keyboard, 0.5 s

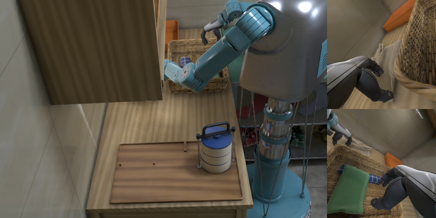R 164 1033 1778, 0 100 0, -86 0 51, 48, tips 15 15 124, 21 78 125, 4 78 125. L -135 1181 1607, -7 100 5, 77 9 -63, 57, tips 15 -11 125, 21 -83 125, 4 -83 125. Base. Camera 1221, -5 63 78, 100 7 0

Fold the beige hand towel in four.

L> d1 f19 w1
